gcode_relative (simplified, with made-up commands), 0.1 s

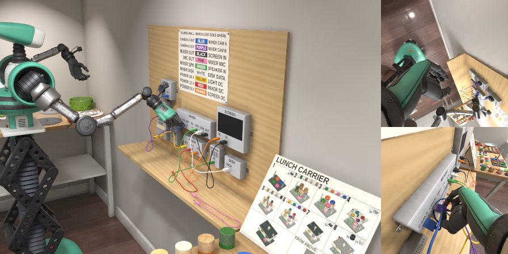R 633 -440 218, 54 4 -84, 5 -100 -2, 8, tips 16 31 107, 18 62 110, 6 45 63, -10 43 56, -22 42 51. L 406 253 408, 35 -91 -21, -10 -25 96, 20, tips 15 -29 124, 21 -64 125, 4 -65 125, -12 -65 122, -28 -67 109. Base. Camera -286 -2025 737, 51 82 -28, 85 -53 1

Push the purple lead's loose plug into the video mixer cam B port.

T1 G91 G1 X-0.2 Y-0.7 Z-0.2 A-0.5 B0.0 C0.0 S0.0
T2 G91 G1 X0.0 Y0.0 Z0.0 A0.0 B0.0 C0.0 S20.3
